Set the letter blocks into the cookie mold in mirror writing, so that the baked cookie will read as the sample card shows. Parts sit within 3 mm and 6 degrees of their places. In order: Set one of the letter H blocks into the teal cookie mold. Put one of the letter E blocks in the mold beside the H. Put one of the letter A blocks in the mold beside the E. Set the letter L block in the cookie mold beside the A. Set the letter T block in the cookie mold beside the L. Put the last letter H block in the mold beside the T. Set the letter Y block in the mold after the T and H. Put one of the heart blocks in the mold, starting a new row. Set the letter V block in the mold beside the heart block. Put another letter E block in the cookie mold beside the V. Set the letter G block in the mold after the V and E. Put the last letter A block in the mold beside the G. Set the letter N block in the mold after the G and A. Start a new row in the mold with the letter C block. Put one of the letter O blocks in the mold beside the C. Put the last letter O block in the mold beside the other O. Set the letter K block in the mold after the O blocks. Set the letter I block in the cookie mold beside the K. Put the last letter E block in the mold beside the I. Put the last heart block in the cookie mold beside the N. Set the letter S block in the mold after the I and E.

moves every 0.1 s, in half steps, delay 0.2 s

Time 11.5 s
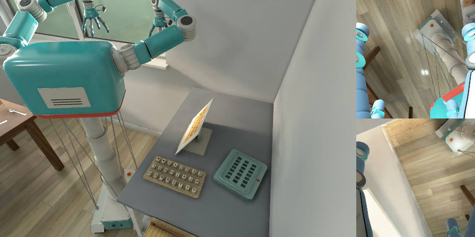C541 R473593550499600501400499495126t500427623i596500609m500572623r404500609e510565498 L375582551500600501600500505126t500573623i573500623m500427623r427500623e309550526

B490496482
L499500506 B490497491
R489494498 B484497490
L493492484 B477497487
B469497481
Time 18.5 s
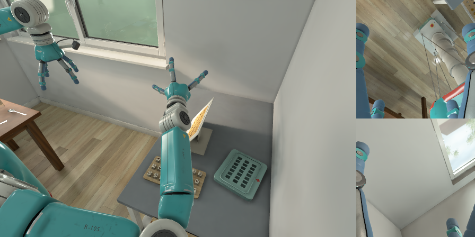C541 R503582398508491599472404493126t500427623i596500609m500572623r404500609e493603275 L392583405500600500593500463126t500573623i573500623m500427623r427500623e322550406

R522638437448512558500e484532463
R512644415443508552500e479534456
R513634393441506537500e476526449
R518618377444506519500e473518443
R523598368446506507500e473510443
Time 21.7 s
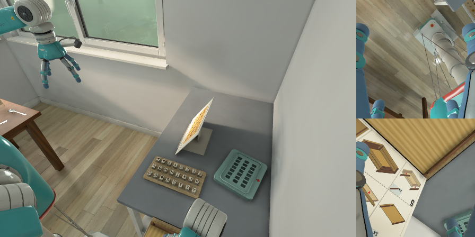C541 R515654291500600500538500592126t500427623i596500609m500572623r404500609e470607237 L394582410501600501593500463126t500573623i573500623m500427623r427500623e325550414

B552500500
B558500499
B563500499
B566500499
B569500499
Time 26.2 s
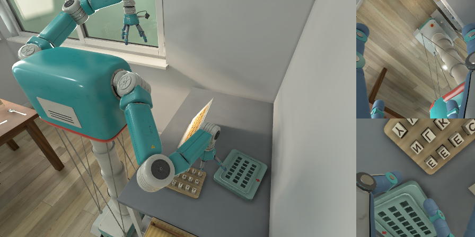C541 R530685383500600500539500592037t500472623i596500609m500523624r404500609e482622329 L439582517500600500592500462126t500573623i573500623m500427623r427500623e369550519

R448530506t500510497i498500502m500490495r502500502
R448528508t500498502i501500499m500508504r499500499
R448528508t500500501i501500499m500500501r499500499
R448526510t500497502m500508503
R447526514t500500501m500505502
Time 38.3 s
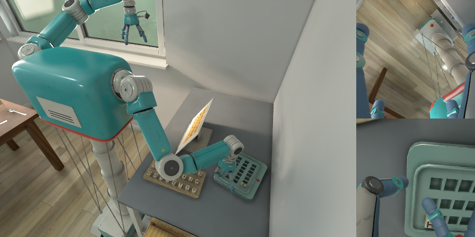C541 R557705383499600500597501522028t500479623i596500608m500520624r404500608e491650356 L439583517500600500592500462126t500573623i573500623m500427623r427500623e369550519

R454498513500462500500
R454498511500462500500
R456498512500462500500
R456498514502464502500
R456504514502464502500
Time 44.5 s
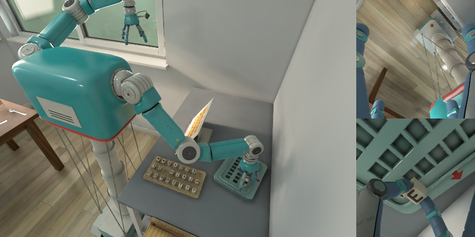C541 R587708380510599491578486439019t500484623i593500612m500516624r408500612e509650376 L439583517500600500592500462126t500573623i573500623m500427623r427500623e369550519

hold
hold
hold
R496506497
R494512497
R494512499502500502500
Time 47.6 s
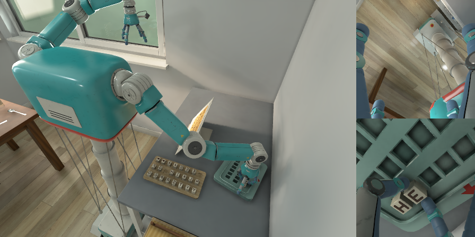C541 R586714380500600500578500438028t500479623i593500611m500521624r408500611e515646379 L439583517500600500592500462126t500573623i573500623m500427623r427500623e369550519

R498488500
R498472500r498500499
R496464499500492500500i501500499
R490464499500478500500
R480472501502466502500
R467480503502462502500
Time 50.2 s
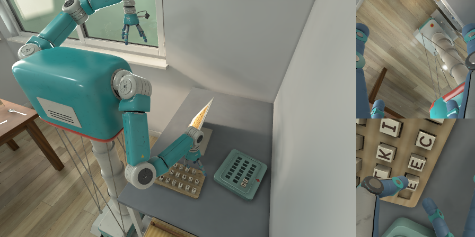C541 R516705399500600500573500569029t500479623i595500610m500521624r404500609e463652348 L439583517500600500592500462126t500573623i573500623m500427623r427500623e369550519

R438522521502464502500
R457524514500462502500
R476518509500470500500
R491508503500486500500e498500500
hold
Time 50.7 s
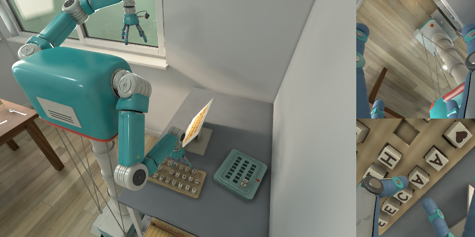C541 R497711405500600500545500589029t500479623i595500610m500521624r404500609e458649345 L439583517500600500592500462126t500573623i573500623m500427623r427500623e369550519

hold
hold
R500514500
R498528500
R498522500
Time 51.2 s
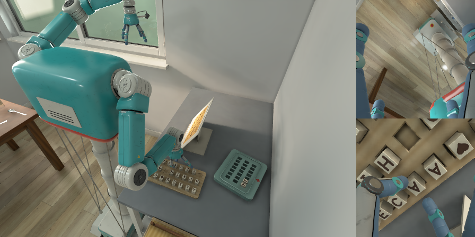C541 R496713406500600500539500592029t500479623i595500610m500521624r404500609e458649345 L439583517500600500592500462126t500573623i573500623m500427623r427500623e369550519

hold
hold
hold
Rt500506500m500494500
hold
Rt500502500m500497499
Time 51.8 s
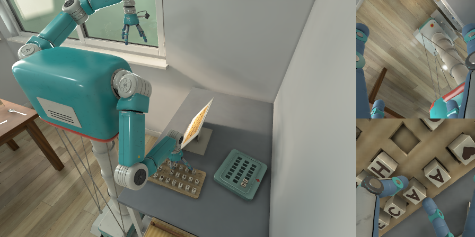C541 R496717406500600500539500592029t500479623i595500610m500521624r404500609e457650346 L439583517500600500592500462126t500573623i573500623m500427623r427500623e369550519

Rt500502499i501500499m500495498r501500501
R500490498i502500498m500497499r500500499
R500476498i501500499m500497499
R505458497500508500500r501500500
R513446494500522498500i500500499
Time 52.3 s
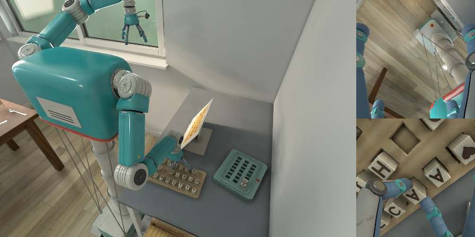C541 R496716406500600500539500592020t500483623i595500610m500516623r404500609e457650346 L439583517500600500592500462126t500573623i573500623m500427623r427500623e369550519

R526450490501534496500r499500499
R541466482501538496500
R556478476501538496500
R569482474501538496500
R575486473501538496500
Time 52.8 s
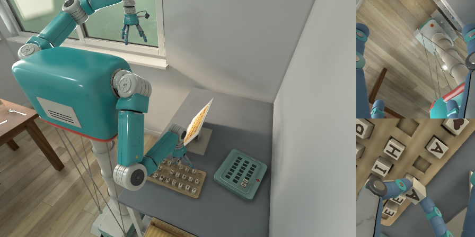C541 R503705403502600500561498579020t500483623i592500613m500516623r408500612e457650346 L439583517500600500592500462126t500573623i573500623m500427623r427500623e369550519

R577492473501538496500i503500498
R577498475501538496500
R577500475501536496500
R578498477501536496500
R578498477501538496500
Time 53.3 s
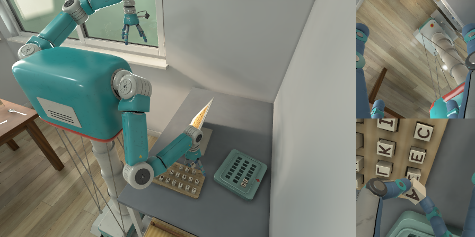C541 R521703396505600500583496556020t500483623i593500612m500516623r408500613e463653349 L439583517500600500592500462126t500573623i573500623m500427623r427500623e369550519

R578498479501538496500
R578498481499538496500
R579498484499538496500
R579498486501538496500
R581498486501538496500
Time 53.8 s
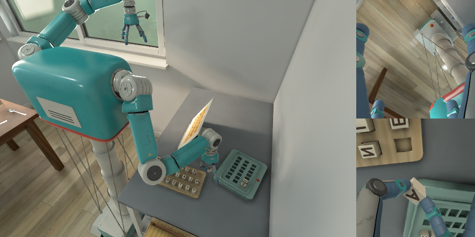C541 R543703391508600498597493524020t500483623i594500611m500516623r408500613e475656356 L439583517500600500592500462126t500573623i573500623m500427623r427500623e369550519

R581498488499538496500
R580498490499536496500
R580496490501536494500
R580496492501538494500
R582498494501538496500
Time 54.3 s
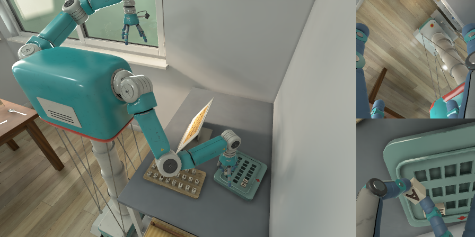C541 R564703387509599496599490489020t500483623i594500611m500516623r408500613e491656365 L439583517500600500592500462126t500573623i573500623m500427623r427500623e369550519

R576498495501538496500
R567500496499538496500
R553508498499538496500
R536516499501538496500
R518522499501528496500
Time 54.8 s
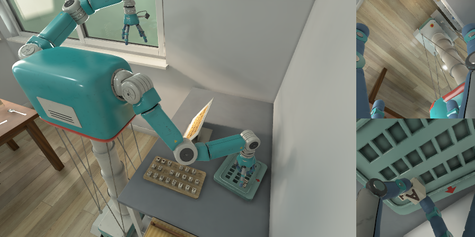C541 R585703386510599493589488455020t500483623i594500611m500516623r408500613e508651376 L439583517500600500592500462126t500573623i573500623m500427623r427500623e369550519

R506528499499514496500
R500524498
R498512500500500500500
R500500500
hold
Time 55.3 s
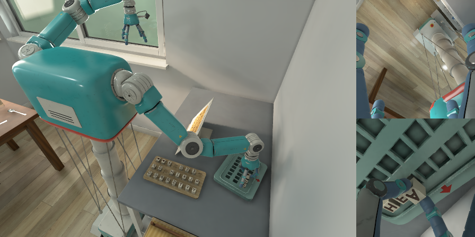C541 R590710386511599491577486438020t500483623i594500611m500516623r408500613e512649382 L439583517500600500592500462126t500573623i573500623m500427623r427500623e369550519

hold
R497504493502500502500
R497512491504500503500
R497510495504500503500
R498504502505500505500
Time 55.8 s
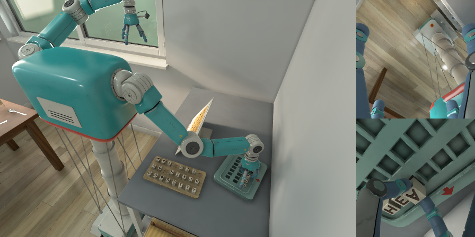C541 R590711385510599492577487438020t500483623i594500611m500516623r408500613e513649383 L439583517500600500592500462126t500573623i573500623m500427623r427500623e369550519

R502504500508500511500
R507506495512500516500
R505504495510500512500
hold
hold
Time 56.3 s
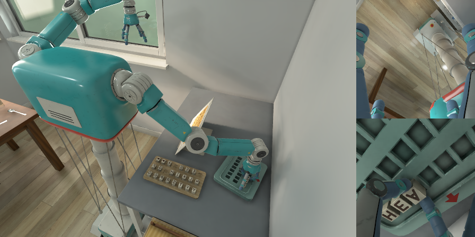C541 R590714385501600499578499438020t500483623i594500611m500516623r408500613e518645385 L439583517500600500592500462126t500573623i573500623m500427623r427500623e369550519

hold
Rt500501500m500498499r498500498
Rm500499500r499500499
Rt500499500m500501500r499500500
Rt500498500m500503500r499500499
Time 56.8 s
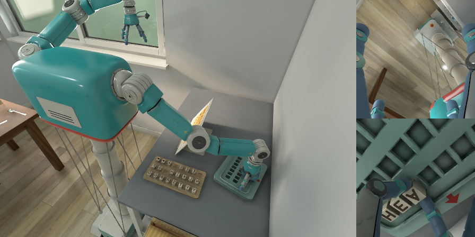C541 R590714385500600500578500438020t500483623i594500611m500516623r409500613e519643385 L439583517500600500592500462126t500573623i573500623m500427623r427500623e369550519

Rt500496500m500504500
Rm500504500
Ri501500499r497500498
Ri502500498m500501500r496500497
R498494500
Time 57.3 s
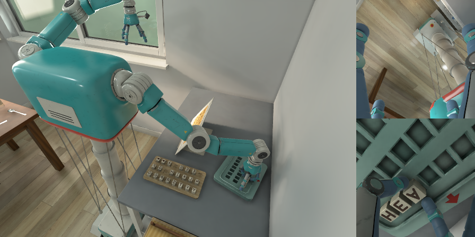C541 R590714385500600500578500438028t500479624i594500610m500521624r408500612e519643385 L439583517500600500592500462126t500573623i573500623m500427623r427500623e369550519

R498480500r498500498
R498466500500498502500
R492462499500484502500r499500499
R484468498500470500500r497500497
R470476500500462500500
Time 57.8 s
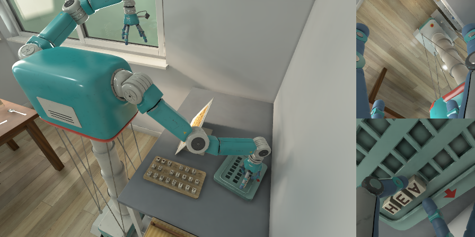C541 R590709385500600500579500439029t500479624i596500609m500521624r406500611e519644384 L439583517500600500592500462126t500573623i573500623m500427623r427500623e369550519

R460482498502462500500r497500497
R448490498502462500500
R440496497500462502500r498500498
R436498498500462502500
R436498498502462500500
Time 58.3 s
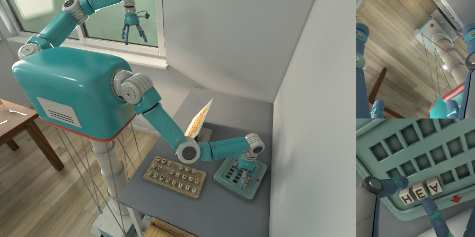C541 R580705385500600500595500469029t500479624i596500609m500521624r406500610e509649375 L439583517500600500592500462126t500573623i573500623m500427623r427500623e369550519

R436498498502462500500
R437498499500462502500
R437500499500462502500
R437500499502462502500
R438498497502464500500
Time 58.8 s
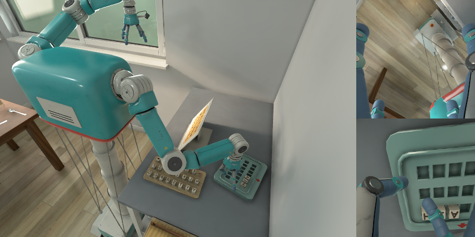C541 R563705385500600499600500505029t500479624i596500609m500521624r406500611e494654365 L439583517500600500592500462126t500573623i573500623m500427623r427500623e369550519

R438496497502464500500
R436498496500462500500e448500472
R436498498500462502500
R437498499502462502500
R437498499502462500500
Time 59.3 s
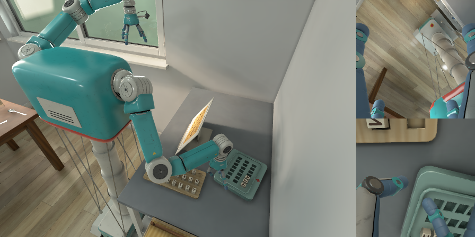C541 R546705384501600500592500539029t500479624i596500609m500521624r406500611e480655356 L439583517500600500592500462126t500573623i573500623m500427623r427500623e369550519

R437498499500462500500
R438500497500462500500
R438508497502464502500
R437516499502464502500
R443522500500462500500
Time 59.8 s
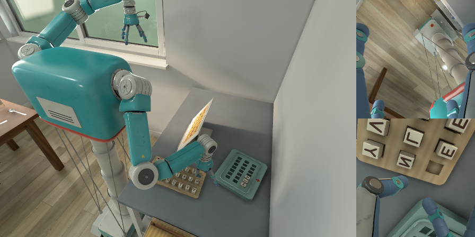C541 R529705384500600500573500569029t500479624i596500609m500521624r406500611e468651348 L439583517500600500592500462126t500573623i573500623m500427623r427500623e369550519

R454524499500462500500
R466524497500462500500
R478520499502466500500
R490512499502478500500
hold
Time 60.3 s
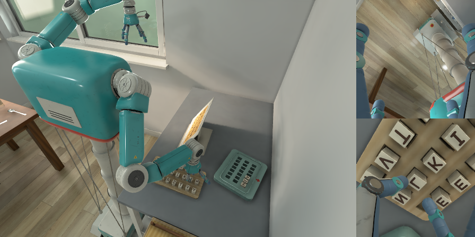C541 R517712384500600500545500589029t500479624i596500609m500521624r406500611e459646342 L439583517500600500592500462126t500573623i573500623m500427623r427500623e369550519

hold
hold
R500506500
R502512502
R502518502
R500518500
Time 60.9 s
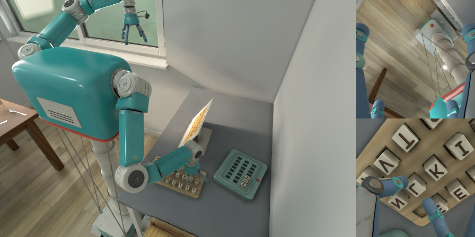C541 R516713384500600500539500592029t500479624i596500609m500521624r406500611e459645341 L439583517500600500592500462126t500573623i573500623m500427623r427500623e369550519

hold
R500502500
R500498500
hold
Rt500505500m500495500
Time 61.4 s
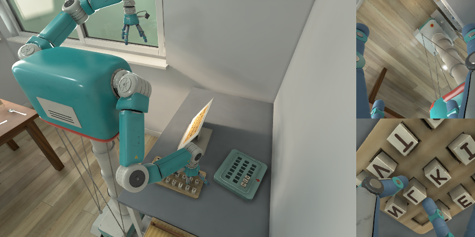C541 R517717384500600500539500592029t500479624i596500609m500521624r406500611e459646342 L439582517500600500592500462126t500573623i573500623m500427623r427500623e369550519

Rt500506500m500494500
Rt500503499m500497499
Rt500503499i499500501m500496499r498500499
R500496500i498500502r499500499
R500482500i497500502
R502466498500502500500r501500501
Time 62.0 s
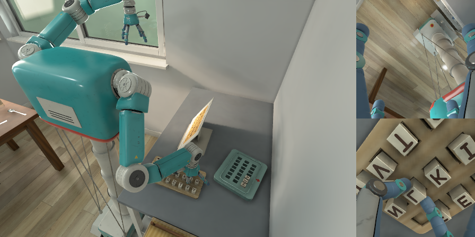C541 R516717384500600500539500592020t500483623i596500609m500517623r406500611e459646342 L439583517500600500592500462126t500573623i573500623m500427623r427500623e369550519

R508452499498516500500i498500501r502500501e496500499
R516446500500530498500
R528456502501536496500
R542474504501538496500
R554482506501538496500
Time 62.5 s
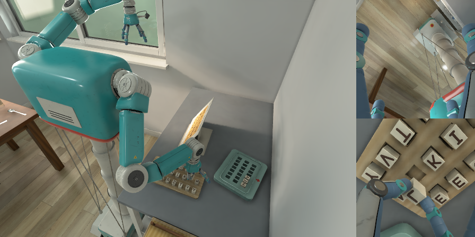C541 R518708384501600500549499587020t500484623i592500611m500517624r408500612e459646342 L439582517500600500592500462126t500573623i573500623m500427623r427500623e369550519

R562484505501538496500
R566490504501538496500
R566496506500538498500
R566498506499538496500
R566498506499538496500
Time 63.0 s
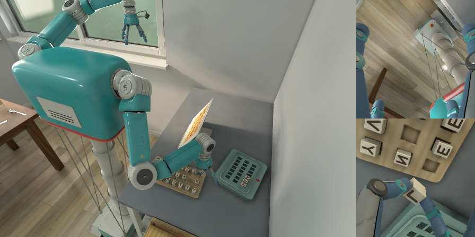C541 R533703385504600500576497564020t500484623i592500611m500517624r408500611e468651348 L439583517500600500592500462126t500573623i573500623m500427623r427500623e369550519

R566498506501536496500
R566496504501536496500
R564498504501538496500
R564498505501538496500
R564498505499538496500
